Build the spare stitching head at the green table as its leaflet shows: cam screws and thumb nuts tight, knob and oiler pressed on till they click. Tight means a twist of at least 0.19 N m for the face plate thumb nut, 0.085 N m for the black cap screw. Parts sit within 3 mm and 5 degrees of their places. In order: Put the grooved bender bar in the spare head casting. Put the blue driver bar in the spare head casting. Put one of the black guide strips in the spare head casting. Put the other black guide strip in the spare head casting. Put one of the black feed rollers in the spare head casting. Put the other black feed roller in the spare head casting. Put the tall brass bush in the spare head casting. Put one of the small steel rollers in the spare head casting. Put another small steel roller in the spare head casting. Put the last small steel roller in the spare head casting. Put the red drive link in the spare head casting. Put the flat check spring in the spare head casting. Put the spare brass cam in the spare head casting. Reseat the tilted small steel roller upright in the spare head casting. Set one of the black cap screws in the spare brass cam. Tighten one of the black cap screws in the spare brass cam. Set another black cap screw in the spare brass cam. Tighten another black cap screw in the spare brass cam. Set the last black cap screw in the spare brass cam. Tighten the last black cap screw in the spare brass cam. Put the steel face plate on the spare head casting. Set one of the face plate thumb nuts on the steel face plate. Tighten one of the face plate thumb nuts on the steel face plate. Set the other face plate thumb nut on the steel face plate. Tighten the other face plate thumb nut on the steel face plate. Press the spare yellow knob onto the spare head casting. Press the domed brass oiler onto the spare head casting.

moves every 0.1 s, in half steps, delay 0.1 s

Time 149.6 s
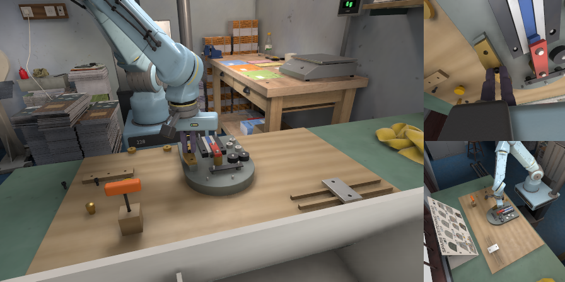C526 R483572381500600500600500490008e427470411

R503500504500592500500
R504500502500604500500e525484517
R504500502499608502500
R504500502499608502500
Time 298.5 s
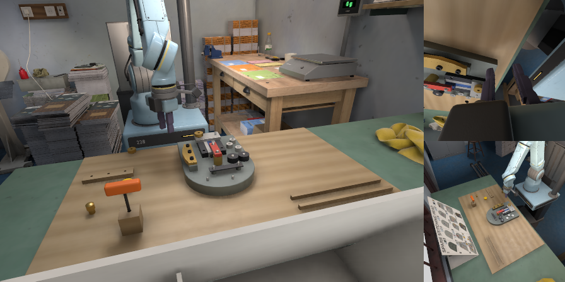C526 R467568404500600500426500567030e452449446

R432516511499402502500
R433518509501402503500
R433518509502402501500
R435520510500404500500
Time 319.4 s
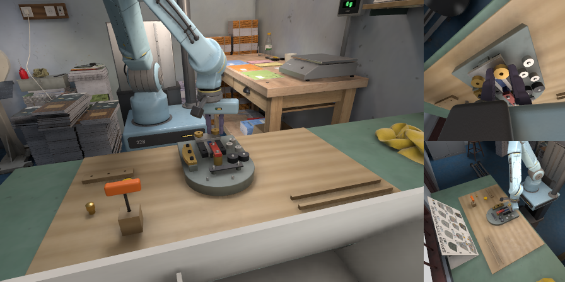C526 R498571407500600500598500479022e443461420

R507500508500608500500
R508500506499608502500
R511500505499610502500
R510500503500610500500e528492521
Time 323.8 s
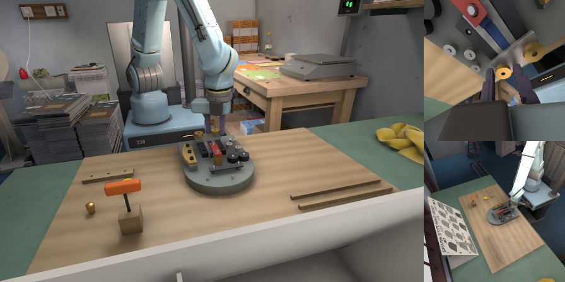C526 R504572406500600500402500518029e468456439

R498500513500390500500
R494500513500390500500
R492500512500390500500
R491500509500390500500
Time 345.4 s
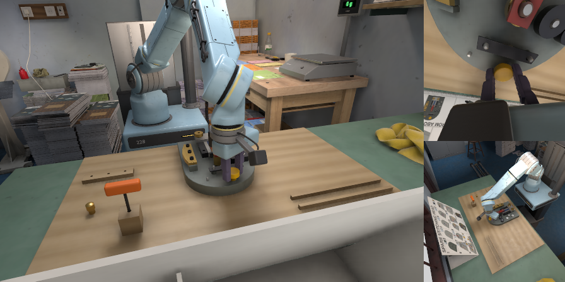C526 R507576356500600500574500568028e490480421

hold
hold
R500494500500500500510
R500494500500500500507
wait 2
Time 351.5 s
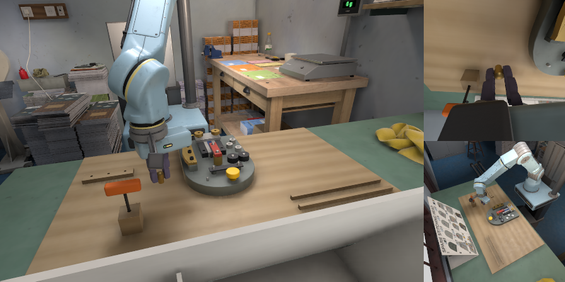C526 R473571351500600501587500549014e473473416

R602496529500516500500e555506532
R579504521500512500500
R544510511500508500500
R516510504
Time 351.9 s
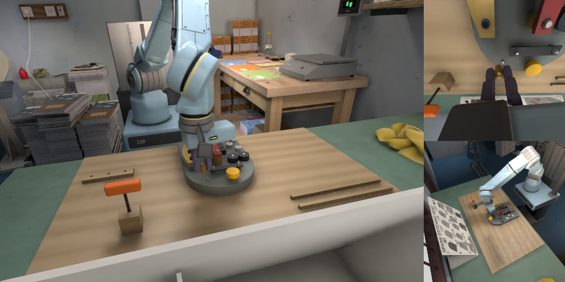C526 R493571357500600501592500539014e485474424

hold
R502502501
hold
hold
R500506500
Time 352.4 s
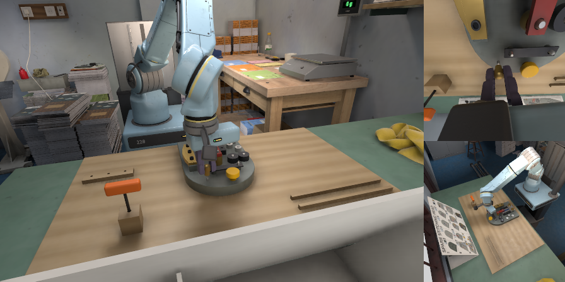C526 R494572357500600501592500538014e486475424

R500512500
R500512500
R500510500
R500510500
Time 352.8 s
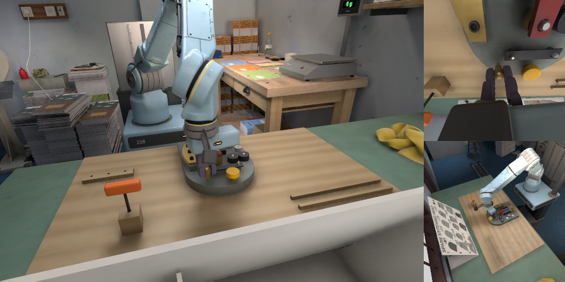C526 R494574357500600501592500538014e487476423

R500510500
R500506500
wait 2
R500504500
R500510500
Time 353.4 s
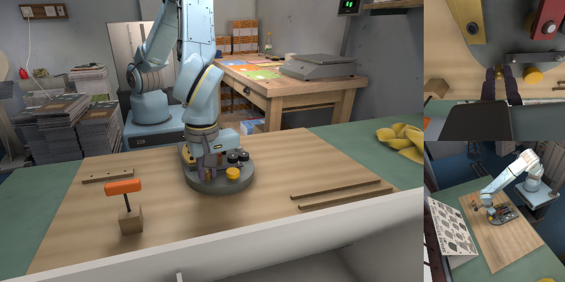C526 R494576357500600501592500539014e487477422

R500514500
R500518500
R500520500
hold
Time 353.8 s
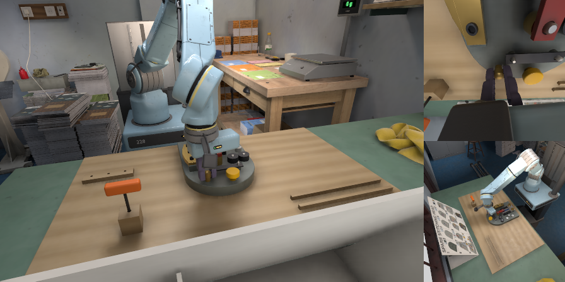C526 R494576357500600500592500539014e487477422

hold
R500518500
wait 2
R500506500
R500496500
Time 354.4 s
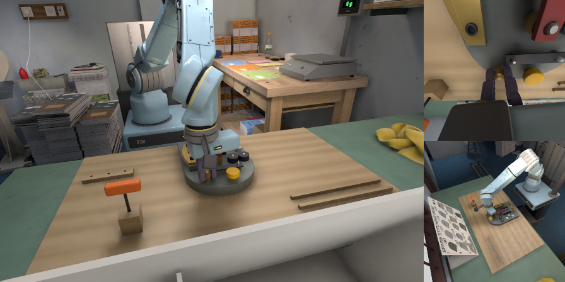C526 R494576357500600500592500539014e487477422

R500494500
hold
hold
R498494499500500500510
R498494499500500500506
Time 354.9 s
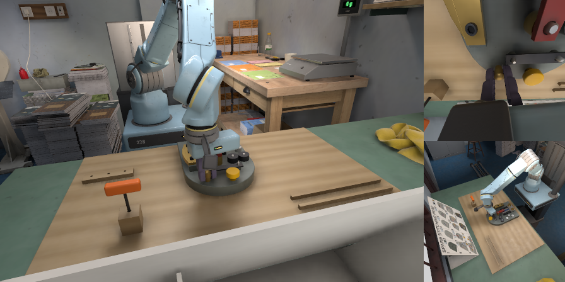C526 R494576357500600501592500538014e487477422

R500496500
hold
hold
hold
R500492500500500500512
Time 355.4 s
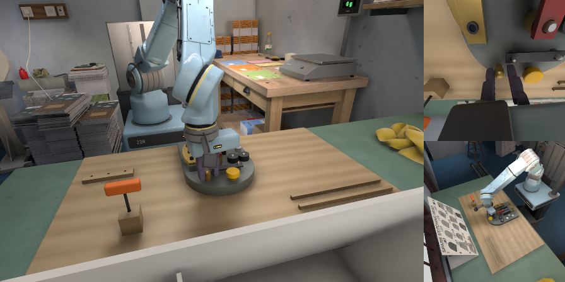C526 R494576357500600501592500538020e487477422

R498482499
R498468499
R500454500
R502434501
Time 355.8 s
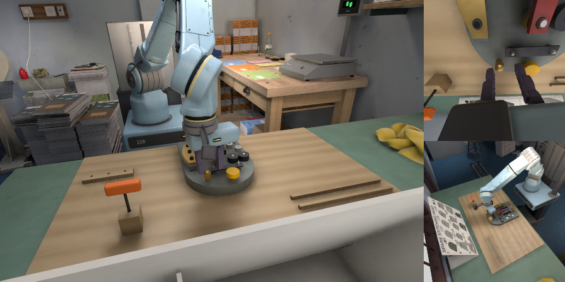C526 R493570357500600500592500539032e486475424

R500416500
R498410499
R499412502
R500424500
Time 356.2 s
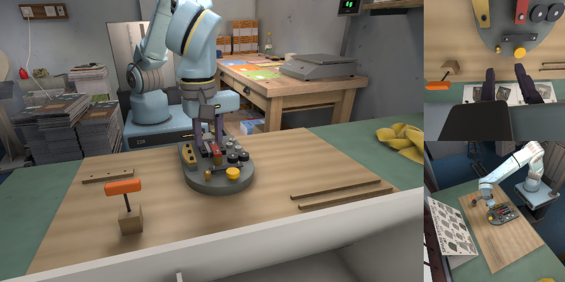C526 R493552357500600500592500539032e483469429

R500440500
R500462500
R500480500
hold
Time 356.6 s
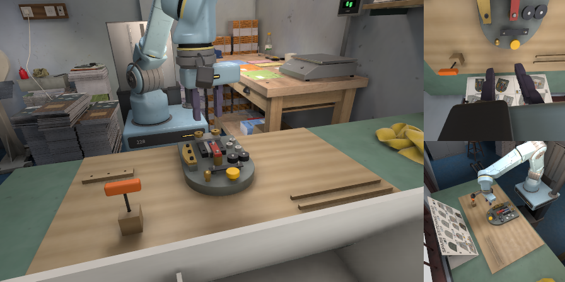C526 R493541357500600500592500539032e480465433

hold
hold
hold
hold
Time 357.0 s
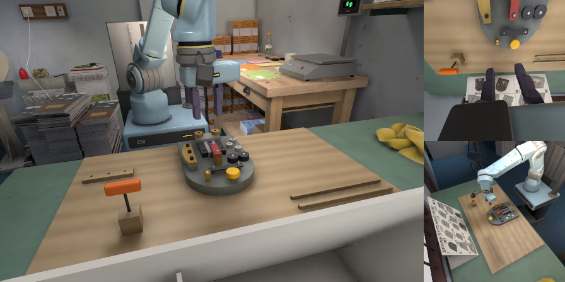C526 R493541357500600501592500538032e480465433

hold
hold
hold
hold
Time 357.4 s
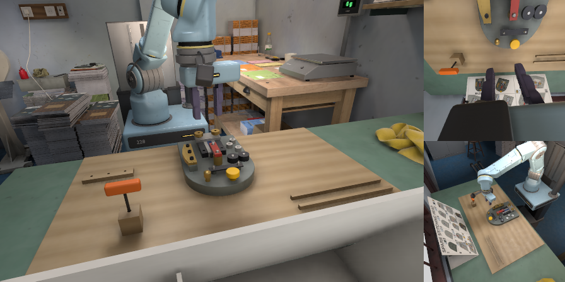C526 R493541357500600501592500538032e480465433

done
